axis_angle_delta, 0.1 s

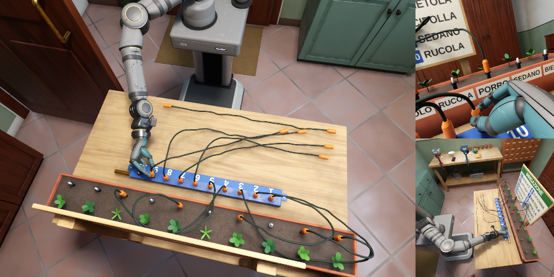R 722 -23 61, 55 70 -46, 82 -56 11, 2, tips 16 29 105, 19 49 107, 6 38 52. Base. Camera 930 255 892, -40 -12 -91, -21 98 -4

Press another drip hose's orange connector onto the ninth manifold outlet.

position: -0.1 0.1 -1.4; rotation: -0.59 -0.81 0.00 2.5; gripper: 0.0; thumb: 0.1 2.8 -1.4; index: 0.0 -3.0 -1.6; middle: 0.0 0.0 0.0
base: 0.0 0.0 0.0
